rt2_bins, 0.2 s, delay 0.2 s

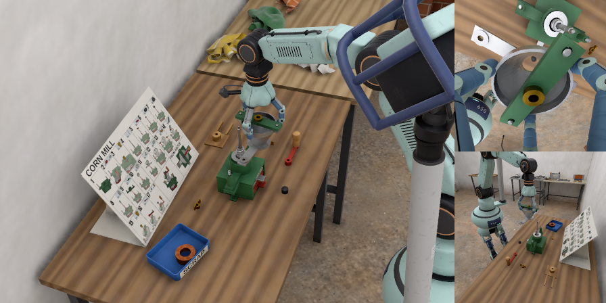R 516 74 1101, 0 -1 -100, 30 -95 1, 91, tips 0 -51 146, 48 28 146, -47 27 147. Base. Camera -318 901 2075, 56 -48 -67, -68 -73 -6

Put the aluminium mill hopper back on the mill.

0 151 130 136 128 128 135 119 128 128 128 128 128 128 128 128 128 128 128 128
